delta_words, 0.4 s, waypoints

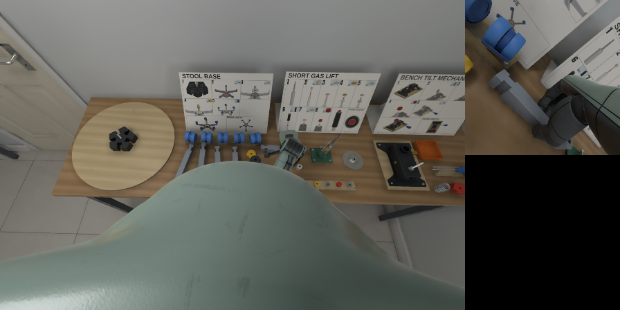R 267 913 474, 26 97 -1, 5 0 100, 20, tips 20 35 148, 31 74 150, 7 74 149, -13 48 76. Base. Head 4 64. Camera 1696, 0 90 43, 100 0 0

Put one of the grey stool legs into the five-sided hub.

R right 4 up 15 near 1 close 15t503530489i498485494m499487494r500501495
